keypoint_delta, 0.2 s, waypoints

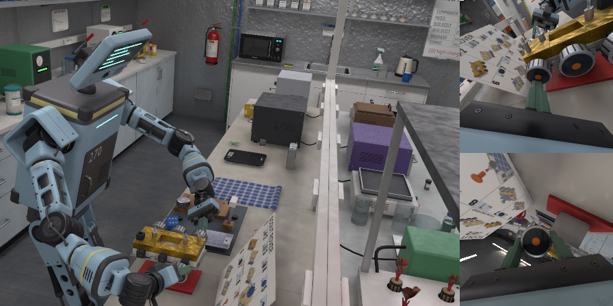R -77 833 1106, 45 33 83, -75 64 16, 54. L -20 837 1345, 5 32 -95, -75 64 18, 0. Base. Camera 953, 3 37 93, 100 -9 0

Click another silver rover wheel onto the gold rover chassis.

R500500502493507502508494499 L500500500497503501503497499 B500500500
